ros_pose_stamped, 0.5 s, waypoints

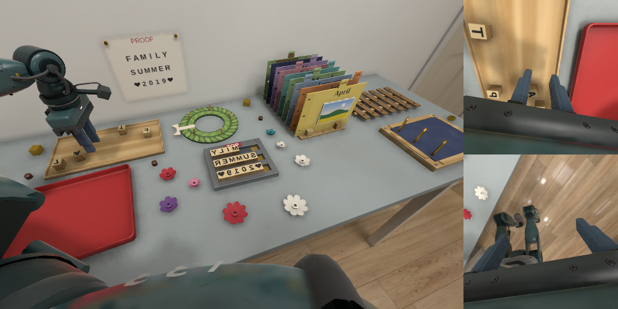R 318 -269 1135, 0 0 -100, 0 -100 0, 110. L 352 526 862, 0 0 -100, -86 -50 0, 30. Base. Head 21 46. Camera 105 29 1236, 65 25 -71, 36 -93 0
right_pose: {position: {x: 0.3182, y: -0.2688, z: 1.1345}, orientation: {x: -1.000, y: 0.000, z: 0.000, w: 0.000}}
right_gripper: {position: 0.1100}
left_pose: {position: {x: 0.3519, y: 0.5257, z: 0.8620}, orientation: {x: -0.867, y: 0.499, z: -0.001, w: 0.002}}
left_gripper: {position: 0.0300}
base: {forward: 0.0000, left: 0.0000, turn_left: 0.000}
head: {pan: 0.368, tilt: 0.796}

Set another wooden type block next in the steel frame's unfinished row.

right_pose: {position: {x: 0.3183, y: -0.2685, z: 1.1348}, orientation: {x: -1.000, y: 0.000, z: 0.000, w: 0.000}}
left_pose: {position: {x: 0.3293, y: 0.5776, z: 0.8512}, orientation: {x: -0.956, y: 0.295, z: 0.000, w: 0.001}}
base: {forward: 0.0002, left: 0.0001, turn_left: 0.000}
head: {pan: 0.365, tilt: 0.795}
